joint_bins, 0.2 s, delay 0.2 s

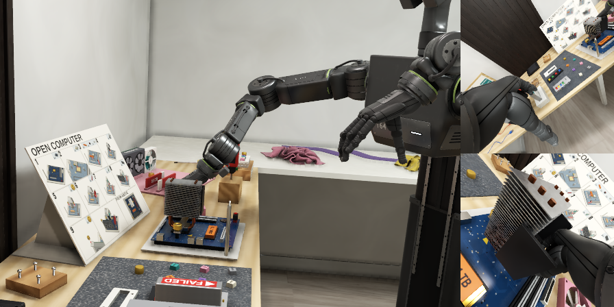R joints 71 59 -102 95 33 -50 85, 552 -334 63, 1 0 -100, 95 -33 1, 6, tips 7 26 105, 17 53 105, 6 37 58, -9 34 52, -19 34 47. L joints 132 74 -123 113 99 -56 7, 494 294 351, 0 0 -100, -87 50 0, 81, tips 13 10 103, 18 -89 104, 3 -90 105, -11 -90 102, -24 -88 86. Torso joints 748. Base. Camera 1113 924 513, -47 -86 -20, -88 47 6

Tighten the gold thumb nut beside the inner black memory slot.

128 128 128 128 128 128 128 19 125 112 132 126 143 132 128 128 128 128 128 128 128 128 128 128 128 128 128 128 128 128 255 128 128 128 128 128 128 128 128 128 128 128 128 128 128 128 128 128 128 128
